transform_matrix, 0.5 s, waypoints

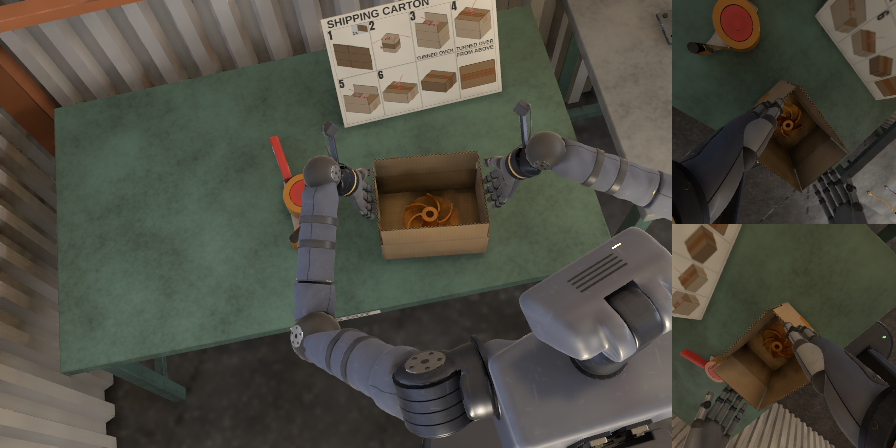R 521 12 252, 17 91 -38, 12 -41 -91, 30, tips 56 104 75, 26 143 97, 4 154 102, -17 145 97, -40 123 85. L 560 149 253, -15 -91 -38, -25 -34 91, 30, tips 55 -104 74, 27 -144 96, 4 -154 101, -18 -144 97, -40 -123 85. Base. Camera -93 280 1674, 39 1 -92, -26 -96 -12
right matrix: 0.979 0.118 0.169 0.521 -0.108 -0.406 0.907 0.012 0.176 -0.906 -0.385 0.252; gripper: 0.030; thumb: 0.056 0.104 0.075; index: 0.026 0.143 0.097; middle: 0.004 0.154 0.102; ring: -0.017 0.145 0.097; little: -0.040 0.123 0.085
left matrix: 0.958 -0.245 -0.146 0.560 -0.226 -0.339 -0.913 0.149 0.174 0.908 -0.380 0.253; gripper: 0.030; thumb: 0.055 -0.104 0.074; index: 0.027 -0.144 0.096; middle: 0.004 -0.154 0.101; ring: -0.018 -0.144 0.097; little: -0.040 -0.123 0.085
base: 0.000 0.000 0.000

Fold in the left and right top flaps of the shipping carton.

right matrix: 0.979 0.117 0.170 0.523 -0.108 -0.407 0.907 0.023 0.175 -0.906 -0.385 0.251; gripper: 0.029; index: 0.027 0.143 0.098; middle: 0.004 0.153 0.103; ring: -0.017 0.144 0.098; little: -0.039 0.122 0.086
left matrix: 0.957 -0.247 -0.155 0.557 -0.234 -0.336 -0.912 0.136 0.174 0.909 -0.379 0.252; index: 0.027 -0.143 0.097; middle: 0.004 -0.153 0.103; ring: -0.018 -0.145 0.097; little: -0.040 -0.122 0.085
